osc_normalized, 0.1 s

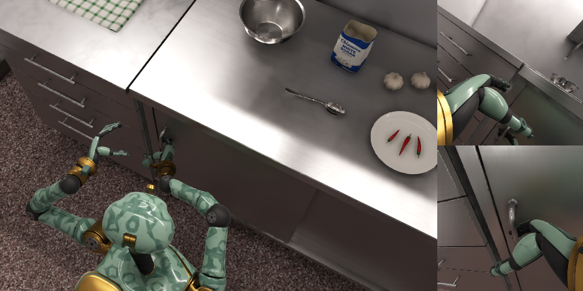R 429 226 621, 16 82 -55, 98 -19 0, 71, tips 13 -2 105, 18 83 105, 3 80 105. L 329 256 815, 74 -67 -10, -67 -73 -8, 81, tips 13 10 103, 18 -89 104, 3 -89 105. Camera -156 -306 2114, 41 20 -89, 48 -88 2

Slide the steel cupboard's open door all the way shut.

[-0.051, -0.067, 0.022, 0.000, 0.000, 0.000, -1.00, 0.000, 0.000, 0.000, 0.000, 0.000, 0.000, 0.000, 0.000, 0.000, 0.003, -0.003, 0.000, 0.002, 0.000, -0.004, -1.00, 0.000, 0.000, 0.000, 0.000, 0.000, 0.000, 0.000, 0.000, 0.000]
